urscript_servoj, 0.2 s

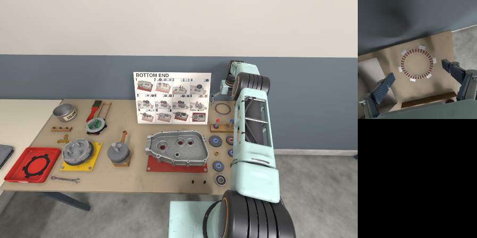R joints 13 78 3 39 -4 64 -10, 702 -139 33, -1 -1 -100, 0 -100 1, 138. Torso joints 402. Base. Camera -4 137 753, 63 1 -77, 2 -100 0
servoj([0.2182, 1.3619, 0.0525, 0.6721, -0.0660, 1.1142, -0.1799])
rq_move(0)
set_torso([0.402])
set_base([0.000, 0.000, 0.0000])

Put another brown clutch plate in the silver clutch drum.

servoj([0.2188, 1.3589, 0.0529, 0.6788, -0.0659, 1.1078, -0.1799])
